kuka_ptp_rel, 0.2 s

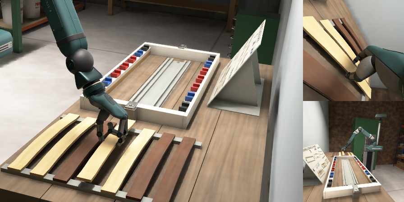R joints 109 48 102 -9 -24, -142 -574 52, -26 0 -97, -1 -100 0, 19, tips 15 22 124, 15 70 125, 6 43 70. Torso joints 661. Base. Camera -1143 -935 649, 89 22 -40, 27 -96 7

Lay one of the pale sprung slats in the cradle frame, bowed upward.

PTP_REL {A1 -1.41, A2 -4.50, A3 2.51, A4 1.49, A5 -0.43}
GRIP(4.4)
SET_middle({middle_x 0.0, middle_y 0.0, middle_z -1.7})
